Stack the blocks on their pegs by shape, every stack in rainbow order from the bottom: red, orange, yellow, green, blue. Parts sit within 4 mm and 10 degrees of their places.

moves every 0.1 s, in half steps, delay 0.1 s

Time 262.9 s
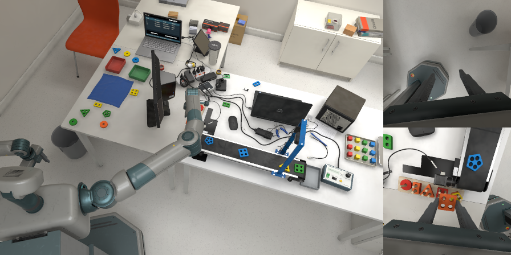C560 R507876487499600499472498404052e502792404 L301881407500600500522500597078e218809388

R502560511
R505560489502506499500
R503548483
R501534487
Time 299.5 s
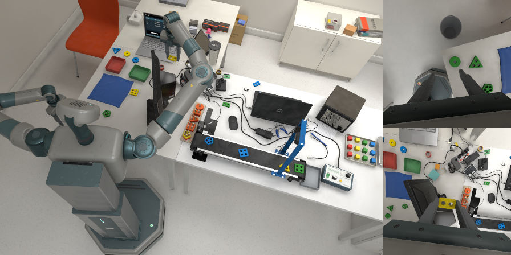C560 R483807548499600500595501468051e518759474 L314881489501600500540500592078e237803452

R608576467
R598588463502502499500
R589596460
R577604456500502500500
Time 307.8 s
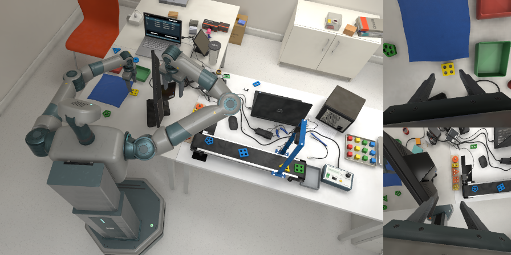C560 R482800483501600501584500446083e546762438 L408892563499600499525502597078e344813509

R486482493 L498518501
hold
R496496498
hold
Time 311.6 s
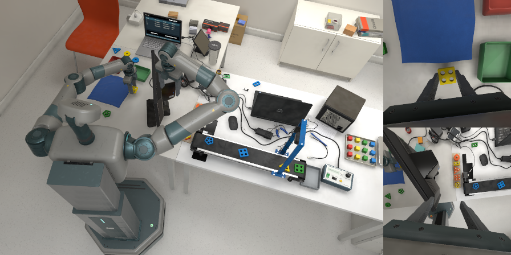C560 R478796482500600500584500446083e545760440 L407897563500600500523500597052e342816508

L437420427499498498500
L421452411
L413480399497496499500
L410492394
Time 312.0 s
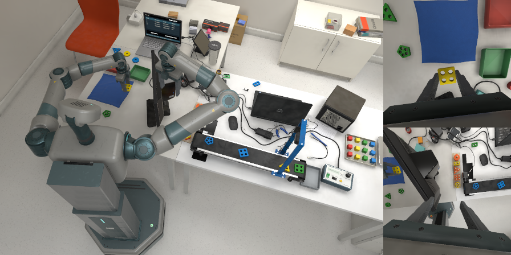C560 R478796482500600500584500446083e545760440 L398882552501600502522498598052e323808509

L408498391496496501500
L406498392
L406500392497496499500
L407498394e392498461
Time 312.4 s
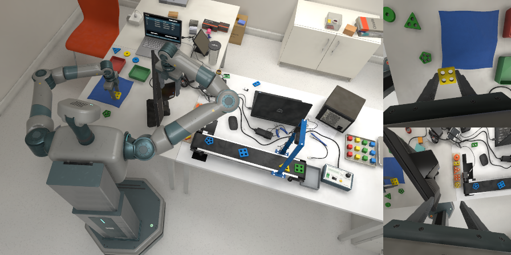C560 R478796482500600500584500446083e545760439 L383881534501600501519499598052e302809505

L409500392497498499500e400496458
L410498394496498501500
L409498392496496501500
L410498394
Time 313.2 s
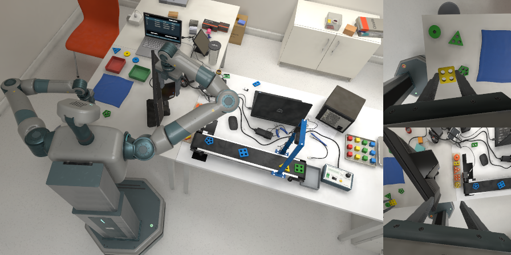C560 R478796482500600500584500446083e545760439 L352880498501600501517499599052e267808487

L459498450
L473500467
L486500483
hold
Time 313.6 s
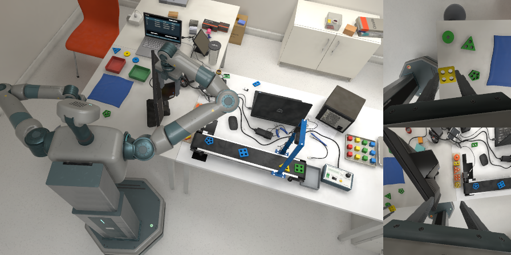C560 R478796482500600500584500446083e545760440 L344880488502600500516500599052e259809480

hold
R498498497
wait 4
L501500497
hold
hold
hold
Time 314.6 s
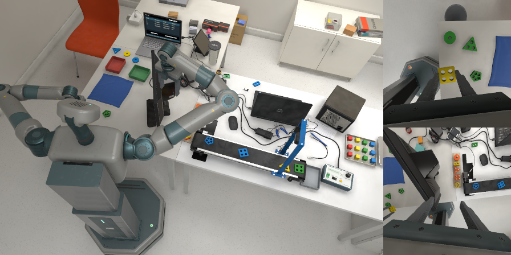C560 R478796482500600500584500446083e545759440 L343881487501600499516500599052e258809479

B499499500
B493495498
B482486496
B471476493
L506492491 B462469491
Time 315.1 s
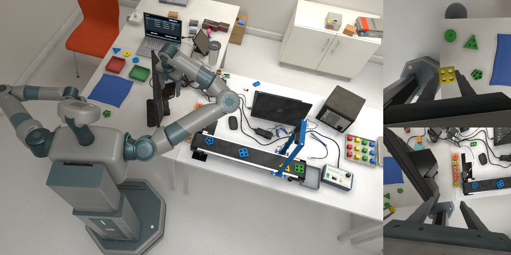C560 R480796479500600499584499446083e547759435 L346881485502600499517501599052e261809477

B456465490
L503498498501500502500 B456465490
L498500501 B461469491
B470476493
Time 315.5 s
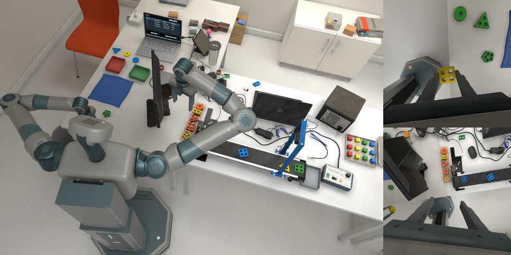C560 R498796456500600500582500443083e562759412 L363880467501600500519500598052e277809462

B481485496
B493494498
B498495499
B498490498
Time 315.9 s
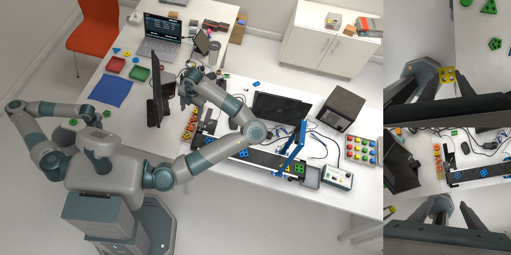C560 R506796445499600500581501442083e569759401 L371880458501600500521500598052e286809454

B496482496
B494474495
B491466494
B489460492
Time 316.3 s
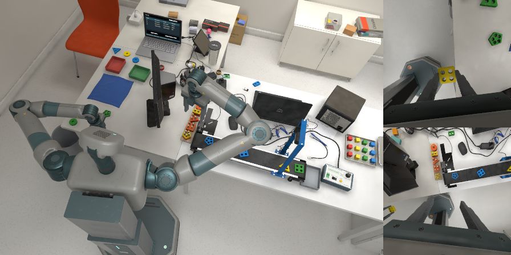C560 R512796443500600500581500441083e577760397 L378881457501600499522500598052e293809454

B489455491
B488450491
B486446490
B484441488
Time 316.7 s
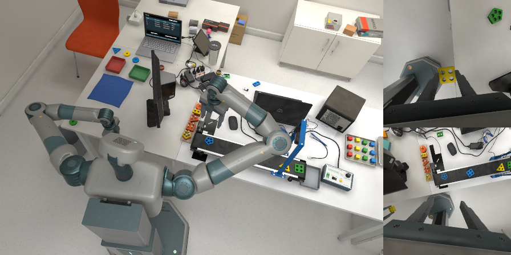C560 R533796434500600500579500439083e596759386 L400881451501600500524500597052e315809450

B484437487
B483434487
B482432487
B482430486
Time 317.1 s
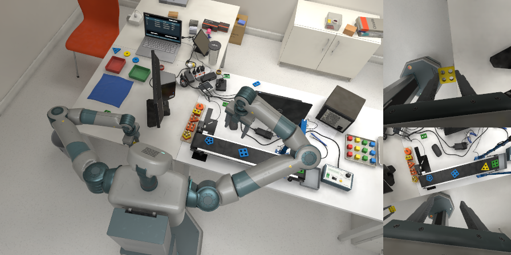C560 R562796420500600500577500436083e623759370 L429881442501600500528500596052e344809444

B482429486
B481430486
B481430486
B482432486
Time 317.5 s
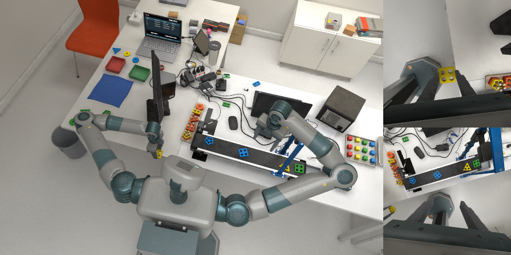C560 R594796403500600500574500433083e653759351 L463881430501600499532500595052e377809436

B483434487
B484437488
B485440489
B486444489
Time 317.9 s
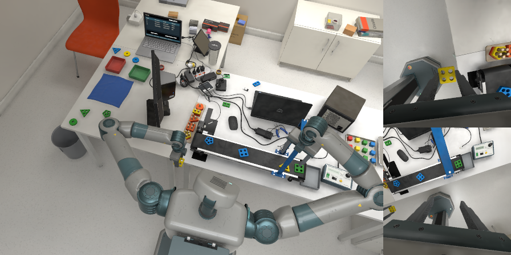C560 R624796385500600500572500430083e681760331 L494880418501600500535500594052e409809427

B487449490
B488455491
B490461492
B492467493
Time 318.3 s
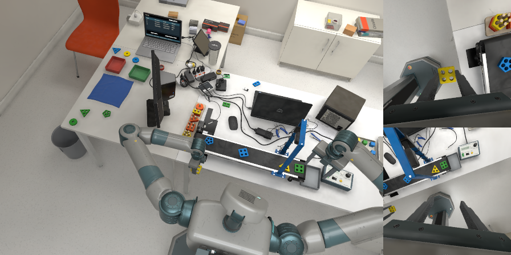C560 R647796371500600500570500428083e702759315 L517880408501600500538500592052e432809420

B493473495
B495480496
B497487498
hold
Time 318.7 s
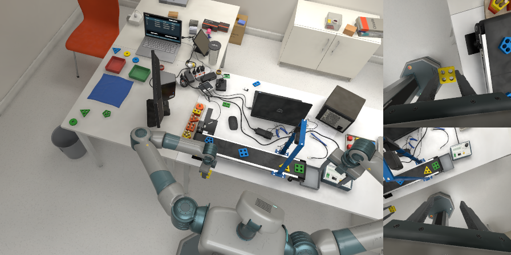C560 R659796363500600500568500427083e713759306 L530880402501600499540500592052e445809415

hold
hold
hold
hold
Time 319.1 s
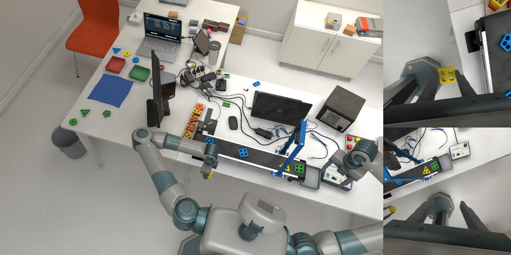C560 R659796363500600500568500427083e714759306 L531881402501600499540500592052e446809415

hold
hold
hold
hold
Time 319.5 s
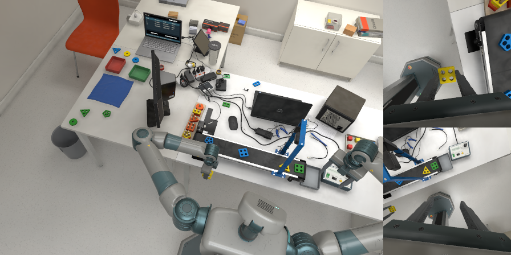C560 R660796362500600500568500427083e714760305 L531881401501600499540500592052e447809415

L494496516
L487492535
L478488565
L472484588500498500500
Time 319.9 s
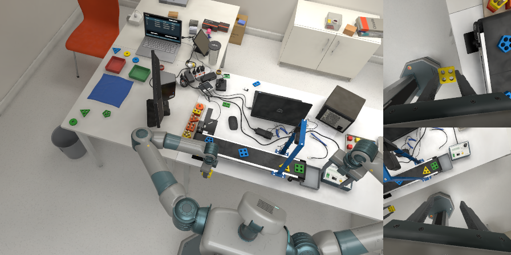C560 R660796363500600500568500427083e714759305 L530880404501600499540500592052e445808414

L465482610502496499500
L461480618502496499500
L456482621503496501500
L456484621503494501500e488482493
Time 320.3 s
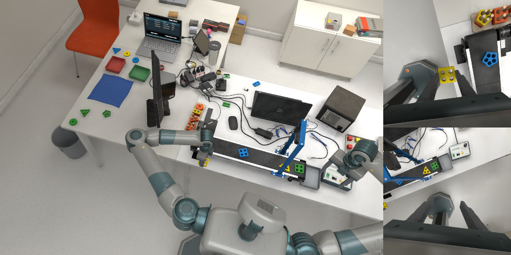C560 R660796363500600500568500427083e714760305 L524878421501600499538501592052e440805411

L454486622
L451488622503496501500
L448490621503496501500
L447490619
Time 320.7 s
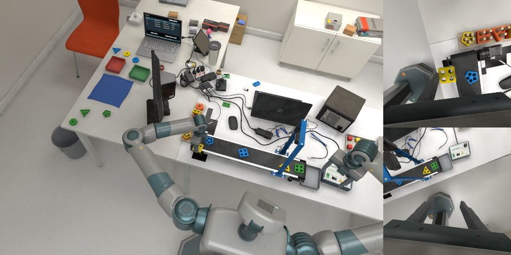C560 R660796363500600500568500427083e714759305 L516875443501600499536501593052e437803410

L450492620
L453494620503498501500
L454498622
L458502622
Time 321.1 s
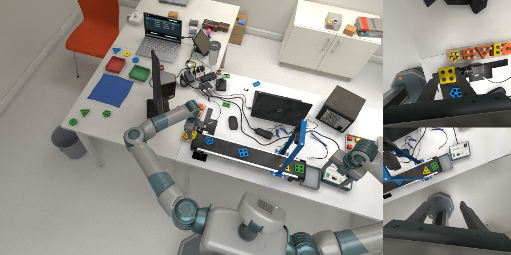C560 R660796363500600500568500427083e714759305 L507874464501600499535501594052e440802411

L471512618
L484524609
L507544582
L524558551
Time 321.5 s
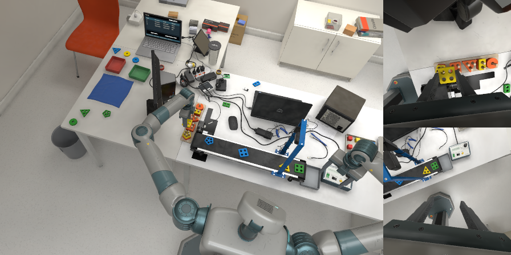C560 R660796363500600500568500427083e714759305 L501876485502600499534501594052e449803417

L534562518e549526520
L533554499
L523540492
L512528492
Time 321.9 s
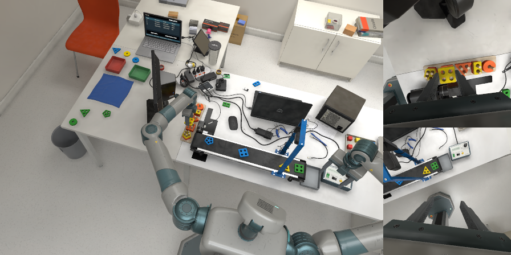C560 R660796363500600500568500427083e714760305 L506886491501600500534500594052e458807421

L505516497
hold
hold
hold
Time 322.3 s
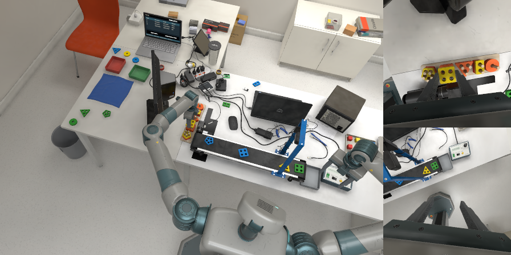C560 R660796363500600500568500427083e714760305 L507890491501600500534500594052e459809421

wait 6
L499498496
L499502496
L499506496
L501510497499500503500
L501512497
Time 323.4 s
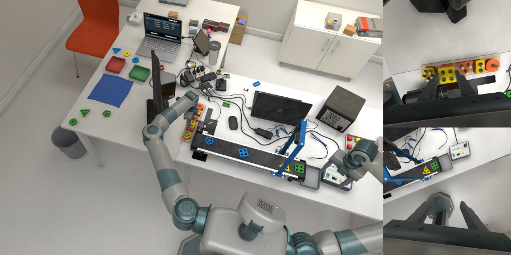C560 R660796363500600500568500427083e714760305 L507891490501600500534500594052e459810421

L499512498
L499512498
L499512498
L499512498
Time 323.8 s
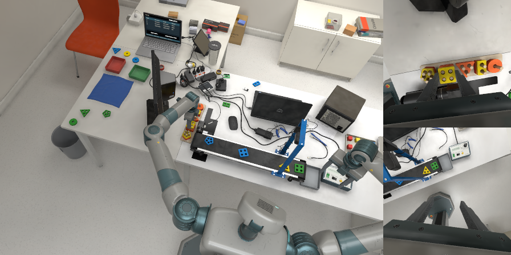C560 R660796363500600500568500427083e714760305 L507893490500600500534500594052e460811421

L499512498
L499512498
L499512498
L499512498
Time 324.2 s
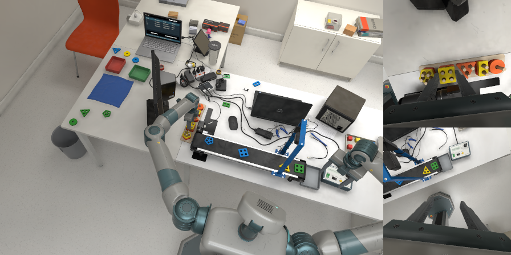C560 R660796363500600500568500427083e714760305 L507896490500600500534501594052e460812421

L499512498
L499510498502500499510
L501506497502500499505
hold
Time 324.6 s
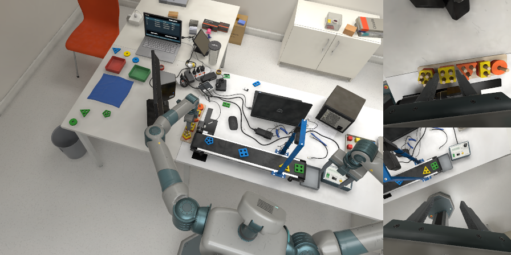C560 R660796363500600500568500427083e714760305 L507898490500600500534500594062e461813421

hold
hold
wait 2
R502514506498500501481 L499480498
R506534516496500505500 L498460497
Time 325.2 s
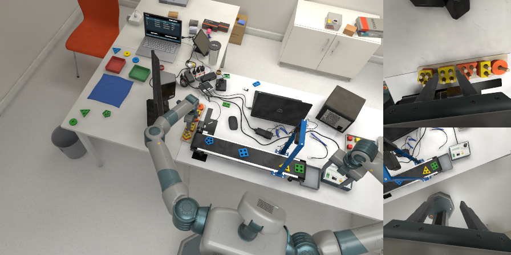C560 R660796363500600500568500427083e714760305 L507899490500600500534500594057e460813421

R510564529491502511500 L494430492
R512588540485502517500 L488416479498502501500
R513604549481506522500e509552532 L476422449500504500500
R513612552479508526500e505552540 L461442420500506500520
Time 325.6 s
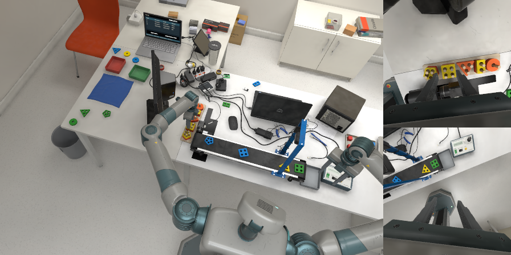C560 R661808368493599493568500426064e715765308 L506887488500600500535500594057e457809420

R511612555477512527500e504554543 L447466396499508498500
R509612557477512530500e500556550 L441482383497508499500
R508612559475514531500 L441494379497510499500
R509612561476514533500 L441498376497510499500
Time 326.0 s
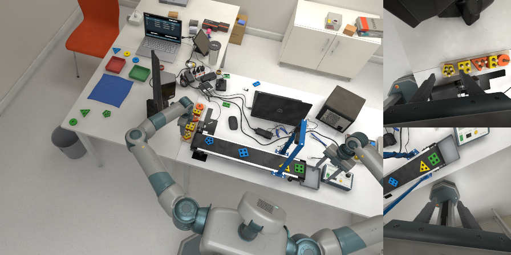C560 R663828378475594479563500422064e716774315 L498881471500600501539499592077e440804411

R506612563478512532500 L441498376497510499500
R502610564481510532500 L441498376497510499500
R492606568481508532500e472566588 L440498374497508499500e422486422
R485604570481508529500 L439500377497508499500
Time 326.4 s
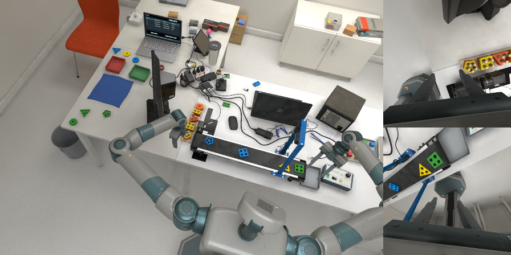C560 R664847390455583468557500418064e714786326 L488881450500600501544499590077e423804398

R470598578483506526500 L442498380497508499500
R455592580487506521500 L446500387497508499500
R441580578 L454500403497506499500
R435568568499504506500 L462500422
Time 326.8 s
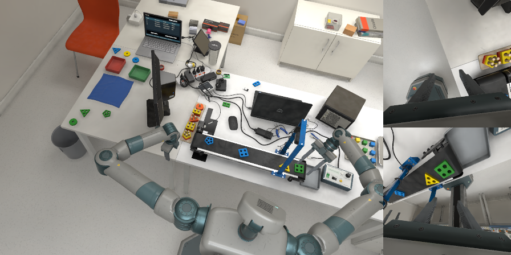C560 R659864403441571462554499416064e706798344 L478881430500600501548499587077e410801382

R436552552 L472498444
R443538538e464520543 L482498462
R459526525 L490498478
R474516512502502499500
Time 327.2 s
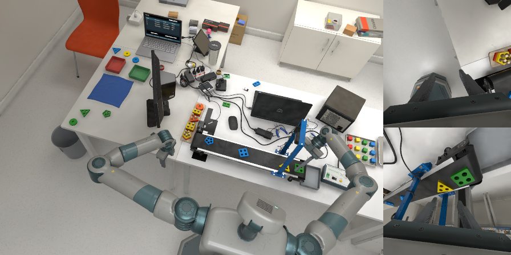C560 R648874412440570462553500415064e698805355 L474881421500600500549499587077e405800372

R489508505 L499498496
hold
R499500498
hold
hold
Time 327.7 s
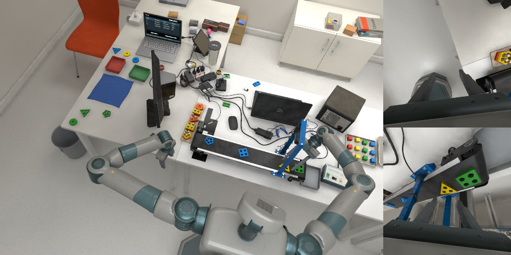C560 R646876414440571463553500415064e696806357 L473881420500600500549500587077e404800371

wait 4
R503498498 L503498498
R505498497
hold
hold
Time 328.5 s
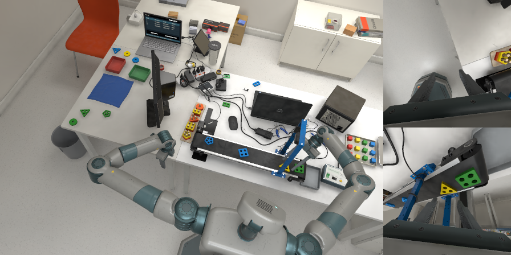C560 R646876414440571463553500415064e696806357 L474881420500600500549500587077e404800372

hold
R499512496500504500500
R498528494500506500500
R500544493500506500500
R501550494
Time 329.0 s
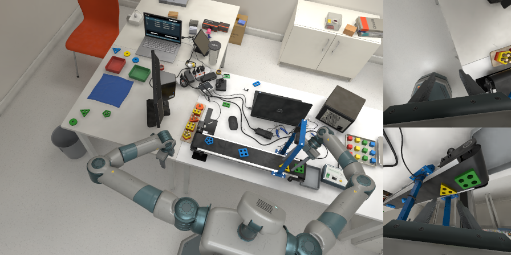C560 R646878413439571464551500414064e697807356 L474881420500600500549500587077e404800372

R501544497
R501530497
R501514497
hold
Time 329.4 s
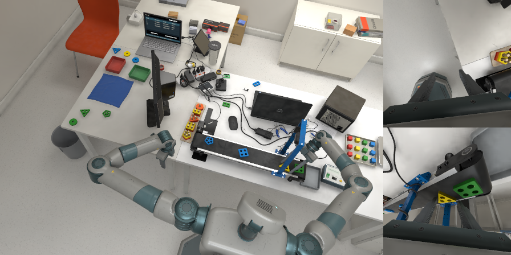C560 R646885413439571465550500413064e696812356 L474881420500600500549500587077e404800372

hold
R501498497500500500460
R502498499500500500460
R502498499500500500460
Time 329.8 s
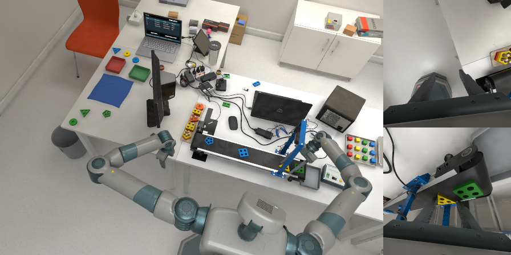C560 R646886413439571465550500413059e696812356 L474881420500600500549500587077e404800372

R499498498501500502490
R499498498501500502490
R501498497500500500490
hold
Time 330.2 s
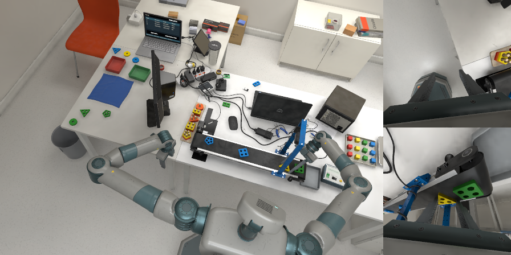C560 R646886413439571465550500413057e696812356 L474881420500600500549500587077e404800372

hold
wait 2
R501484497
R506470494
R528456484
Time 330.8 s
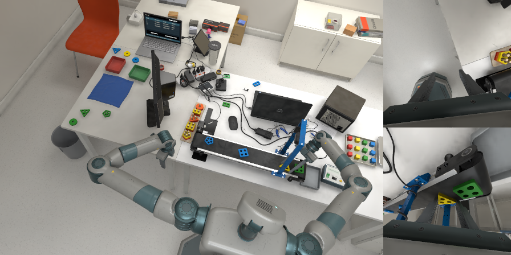C560 R647885413439571465550500413057e696812356 L474881420500600500549500587077e404800372

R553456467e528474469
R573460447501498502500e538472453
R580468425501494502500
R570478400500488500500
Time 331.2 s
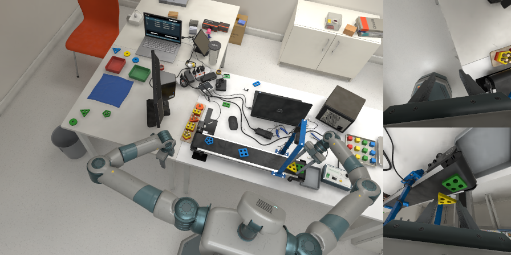C560 R656878407439571465550500414057e701807350 L474881420500600500549500587077e404800372

R558486382499482498500 L501498497
R542490371499476498500
R534492367498474501500e540486416
R524496364498474501500e535486416
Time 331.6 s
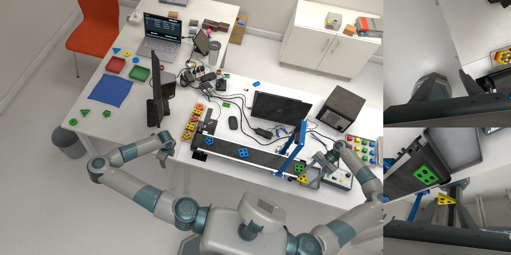C560 R666876387444572459559500419057e710804335 L474881420500600500549500587077e404799372

R520498364498474501500
R516498362498474501500
R514500363500474500500
R512502362500476500500
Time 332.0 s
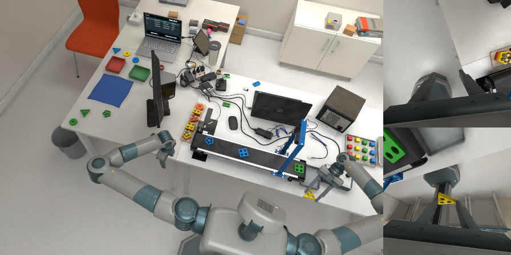C560 R669875364450571451571500429057e717802319 L474881420500600500549500587077e404799372

R510502364500478500500
R507504363497480499500e514494409
R505504364498480501500e510492407
R504506365498480501500
